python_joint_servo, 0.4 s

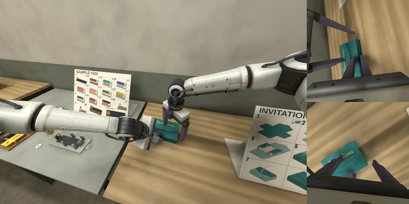R joints 108 36 -121 99 -79 72 127, 473 -202 52, 0 -6 -100, -94 -34 2, 120. L joints 98 11 -118 101 -120 29 -16, 464 -130 39, 29 -57 -76, -70 42 -58, 20. Torso joints 367. Base. Camera 154 -19 501, 78 -18 -59, -22 -97 0
right.servo_j([1.892, 0.629, -2.107, 1.721, -1.387, 1.251, 2.216])
right.gripper.move(0.120)
left.servo_j([1.706, 0.195, -2.058, 1.763, -2.092, 0.511, -0.282])
left.gripper.move(0.020)
torso.move(0.367)
base.move(0.000, 0.000, 0.000)

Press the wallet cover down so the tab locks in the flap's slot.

right.servo_j([1.881, 0.625, -2.110, 1.715, -1.392, 1.245, 2.216])
left.servo_j([1.705, 0.188, -2.063, 1.752, -2.074, 0.512, -0.286])
